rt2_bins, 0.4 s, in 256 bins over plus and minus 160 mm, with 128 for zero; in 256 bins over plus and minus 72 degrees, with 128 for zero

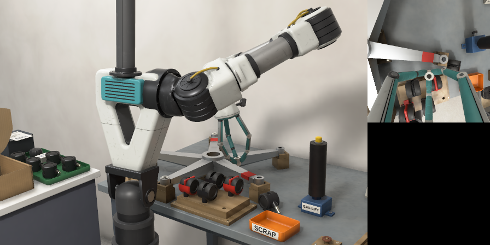R 330 -182 130, 3 -22 -97, -74 -66 13, 11, tips 0 -11 199, 11 6 199, -10 7 199. Base. Camera -1116 -919 727, 81 52 -28, 54 -84 -4

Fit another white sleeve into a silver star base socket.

0 133 90 112 124 126 125 255 128 129 128 127 127 128 129 127 128 128 128 128
